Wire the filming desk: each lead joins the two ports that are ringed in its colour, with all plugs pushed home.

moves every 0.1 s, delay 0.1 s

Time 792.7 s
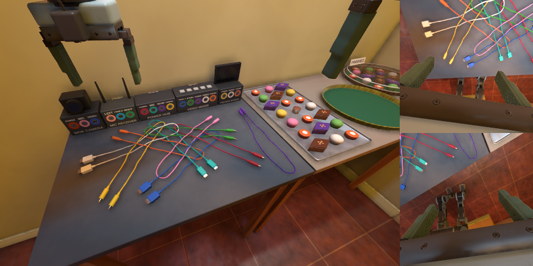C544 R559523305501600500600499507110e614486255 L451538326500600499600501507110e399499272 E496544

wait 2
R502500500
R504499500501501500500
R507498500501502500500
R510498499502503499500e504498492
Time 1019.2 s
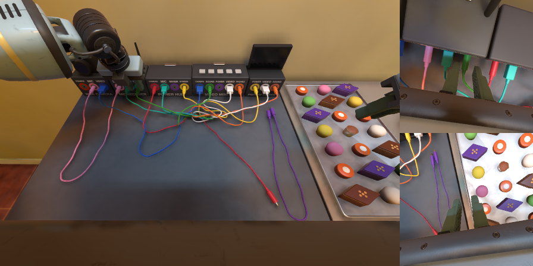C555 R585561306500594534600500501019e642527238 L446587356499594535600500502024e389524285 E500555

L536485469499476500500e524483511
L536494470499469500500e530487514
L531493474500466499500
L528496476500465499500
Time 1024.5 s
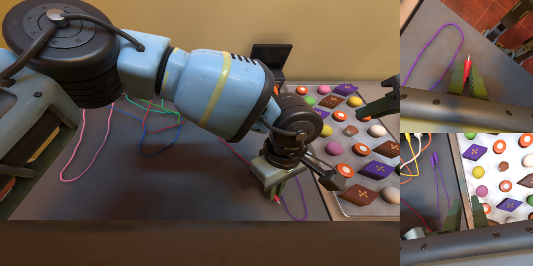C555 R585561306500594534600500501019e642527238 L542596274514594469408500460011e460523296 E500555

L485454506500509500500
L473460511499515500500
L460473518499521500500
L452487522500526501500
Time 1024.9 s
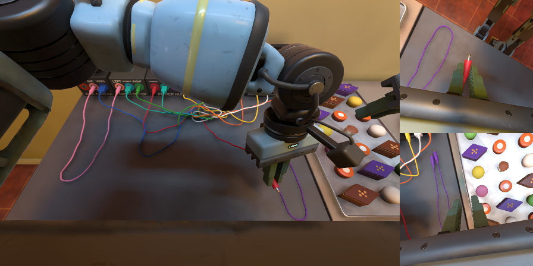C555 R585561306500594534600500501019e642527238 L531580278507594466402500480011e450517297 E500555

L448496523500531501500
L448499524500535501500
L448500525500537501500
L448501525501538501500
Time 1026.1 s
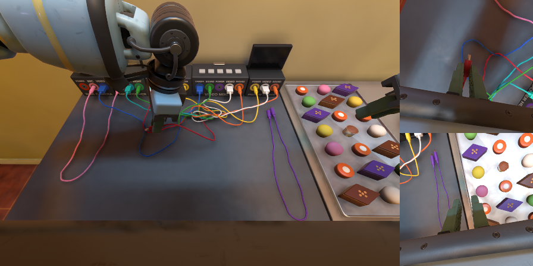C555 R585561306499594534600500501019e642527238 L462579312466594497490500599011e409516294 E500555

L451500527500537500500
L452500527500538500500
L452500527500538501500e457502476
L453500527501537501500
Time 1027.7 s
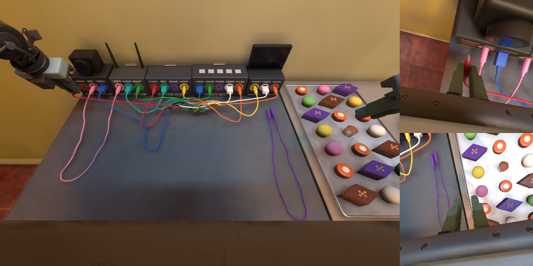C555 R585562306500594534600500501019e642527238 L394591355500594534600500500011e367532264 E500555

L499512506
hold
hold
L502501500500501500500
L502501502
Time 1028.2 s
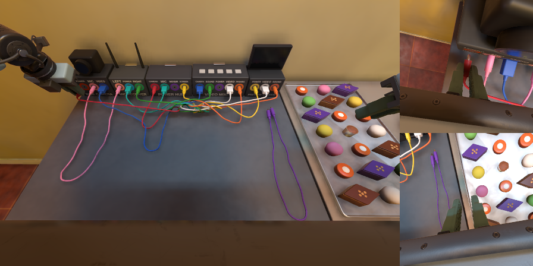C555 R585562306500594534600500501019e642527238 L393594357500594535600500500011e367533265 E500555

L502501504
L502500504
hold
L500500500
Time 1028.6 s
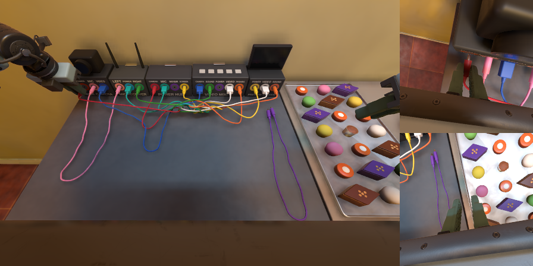C555 R585562306500594534600500501019e642527238 L394594358500594535600500500011e368533267 E500555

hold
hold
L499500501
L498500501
L498500502
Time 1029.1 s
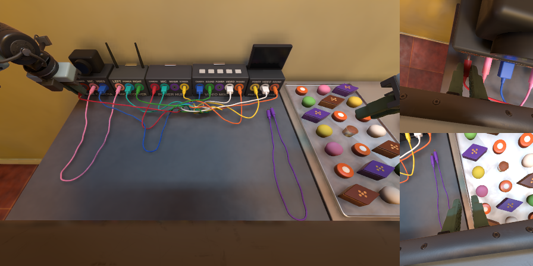C555 R585562306500594534600500501019e642527238 L394594358500594535600500500011e368533267 E500555

L499500504
L500500507
L500500510
L499500512502500501500
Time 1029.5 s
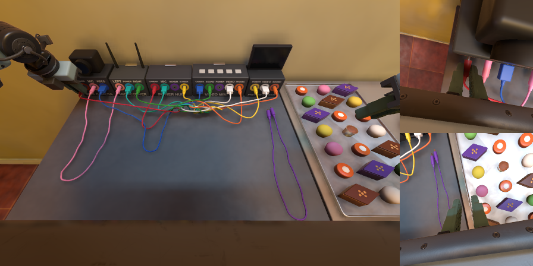C555 R585562306500594534600500501019e642527238 L394595360500594534600500500011e370534269 E500555

L499500513
L499500512503500500500
L499500513
hold
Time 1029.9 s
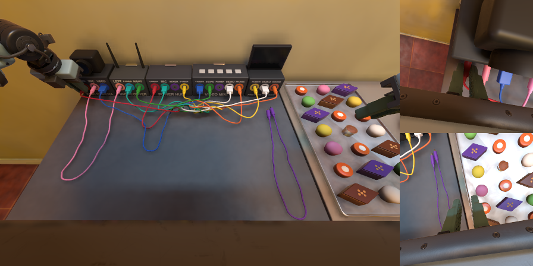C555 R585561306500594535600500501019e642527239 L394595362500594533600500499011e371534271 E500555

L499500513
hold
hold
R497505508500500500505 L499500507503499500500
R492511515 L499500501502500500510e497496497
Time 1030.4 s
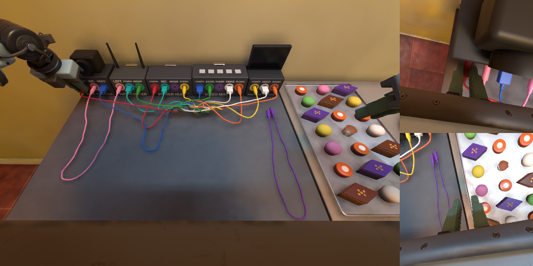C555 R585562307500594535600500501021e642527240 L394595362500594533600500499011e371534271 E500555

R487518523 L500500500501500500508
R482523528 L500500499
R478527532 L501492497
R476531537 L501483492
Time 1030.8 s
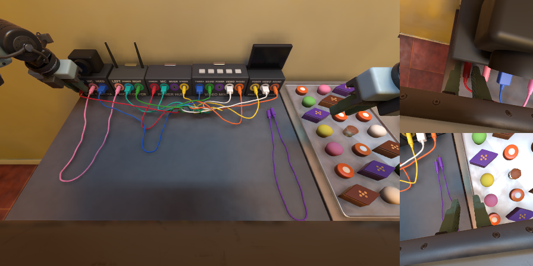C555 R577571318500594534600500501024e638525251 L394593360500594534600500499019e370532269 E500555

R475532539500500500500e478496542 L503473483
R475532538 L505467472
R477529535 L509467460
R480526531 L513473451500499500500
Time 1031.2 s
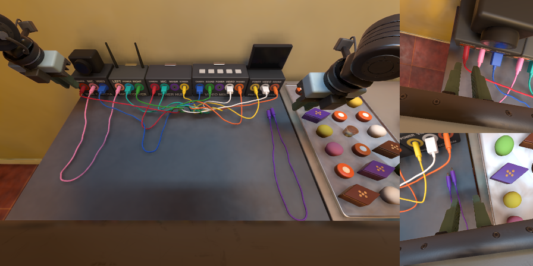C555 R566586335500594534600500501024e628525268 L397579346500594535600500500019e364528260 E500555

R485519523 L516476446
R490512515 L517477445
R495506507500499500500 L516478445
L516478446
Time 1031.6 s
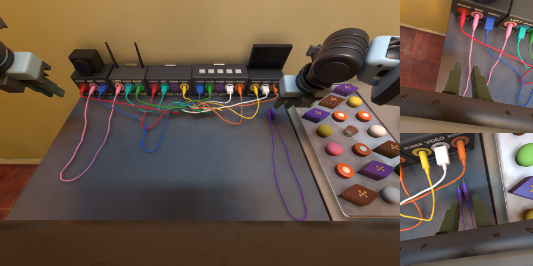C555 R562591341500594534600499501024e622527275 L403570326499594535600501500019e357528245 E500555

L515479449499499499500
L514482454
L511487465
L507492477
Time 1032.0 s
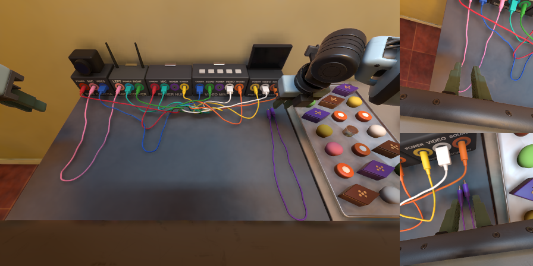C555 R562591341500594534600500502024e622527275 L409562307500594535600500501019e355529236 E500555

L503496489
hold
hold
hold
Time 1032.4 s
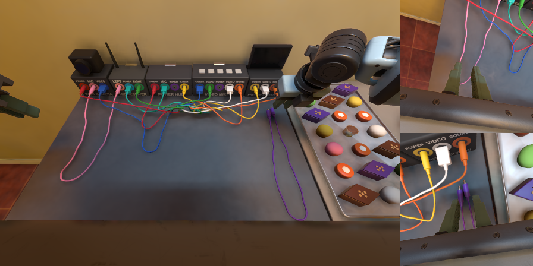C555 R562591341500594534600500502024e622527275 L410561304500594535600500501019e354529235 E500555

R500504507500501500494
R500508514
R499515520
R500519523500501500500e487504513
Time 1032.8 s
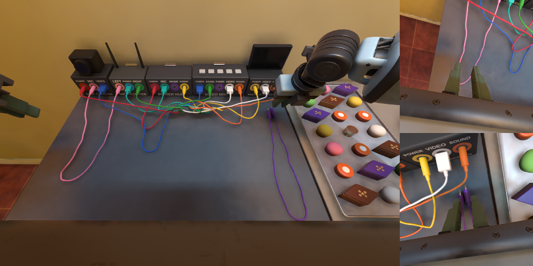C555 R562596347500594534600500501018e620529278 L410562304500594534600500501019e354529235 E500555

R500517519e489504511
R500512513
R500513507
R500510505
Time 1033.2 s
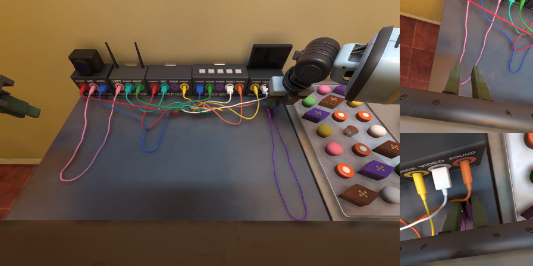C555 R562601352500594534600500500018e616531282 L410561304500594534600500501019e354529235 E500555

R500510499
R500507495
R500504491
R501502488
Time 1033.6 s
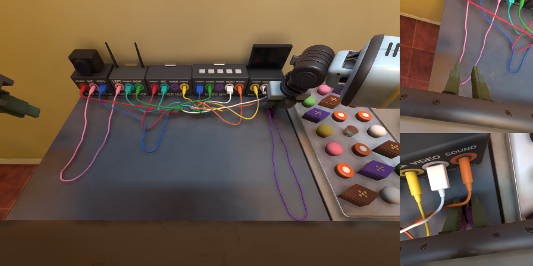C555 R562604350500594534600500500018e617533281 L410561304500594534600500501019e354529235 E500555

R501501487
R500500488
hold
R499500498
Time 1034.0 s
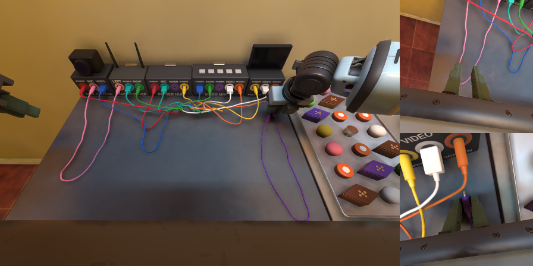C555 R562604346501594534600500500018e619533279 L410561304500594534600500501019e354529235 E500555

hold
R500500500500500500482
R500500500
hold
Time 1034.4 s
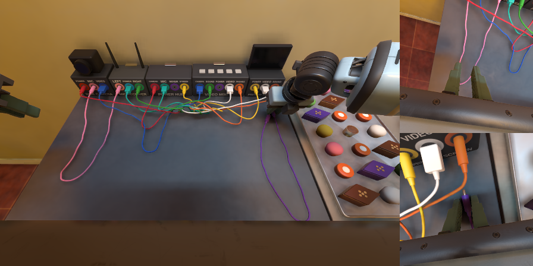C555 R562604346501594534600499500012e619533279 L410561304500594534600500501019e354529235 E500555

hold
hold
hold
R500493497
R500483494
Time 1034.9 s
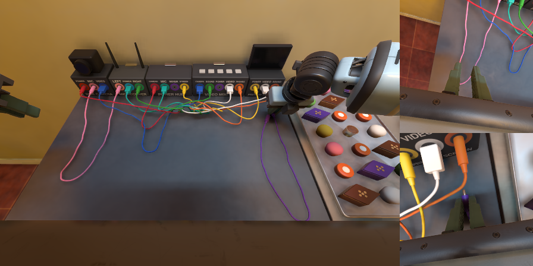C555 R562603345501594534600500500011e619532279 L410561304500594534600500501019e354529235 E500555

R500469489e506483492
R500459485
R496453482
R490454480
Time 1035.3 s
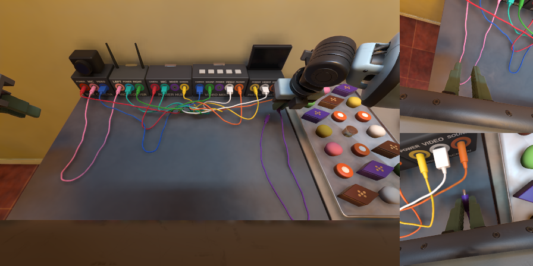C555 R561587340500594534600500500011e622526275 L410562305500594534600500501019e354529235 E500555

R478459480
R465469480e485480510
R455482482e475481519 Le501498499
R449493485e468485524
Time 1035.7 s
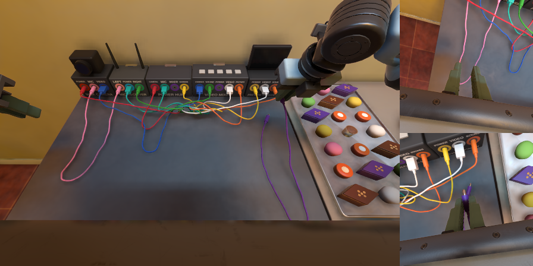C555 R548573331501594534600500500011e616517278 L410562304500594534600500501019e354529235 E500555

R447498487
R447500487
R447500487
R447500487e456492521
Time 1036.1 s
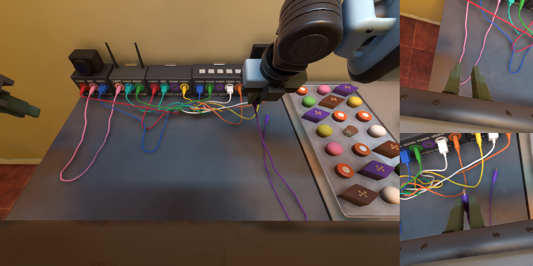C555 R528573326501594534600499499011e599514289 L410561304500594534600500501019e354529235 E500555

R447500489e452490518
R447500493
R447500503
R449500514
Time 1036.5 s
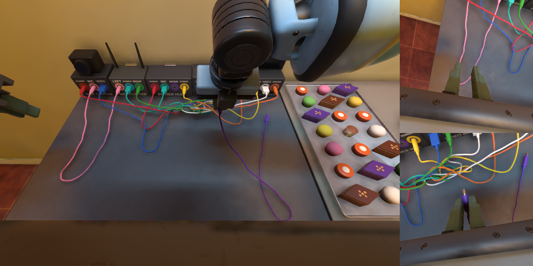C555 R505573322501594534600499500011e578511296 L410561305500594534600500501019e354529235 E500555

R455500526501499500500
R462500536e459506505
R468502543e462508503
R472505546501500501500e462514503
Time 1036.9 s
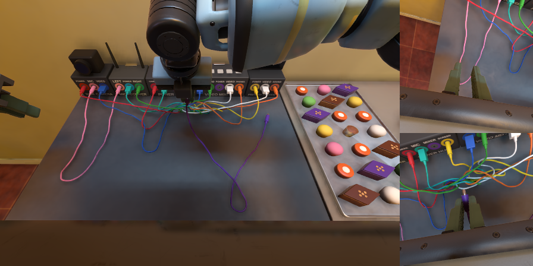C555 R485573337501594535600499500011e559514299 L410561304500594534600500501019e354529235 E500555

R476515545e465520502
R481526542e465524502
R488535535
R494538527
